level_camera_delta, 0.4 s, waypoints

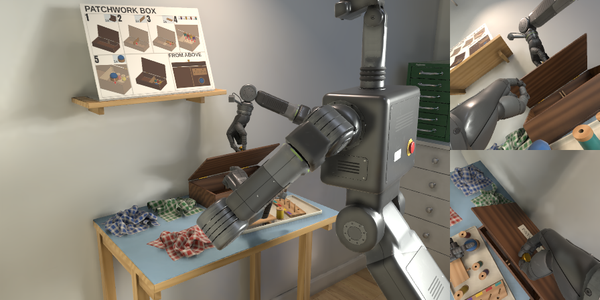R 58 402 1520, 29 84 -46, -75 50 44, 3, tips 14 37 122, 23 54 125, 6 56 126, -10 43 56, -22 42 51. L 20 494 1350, -37 53 76, 22 85 -48, 0, tips 33 -78 94, 29 -110 121, 5 -40 64, -10 -38 59, -22 -37 55. Base. Camera 604, 0 26 97, 100 2 0

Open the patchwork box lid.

R500500501501500500497t505516494i498488495m499484490r500500500l501499500 L491498512t500500500i500500500m500501500r500500500l500501500 B500500500
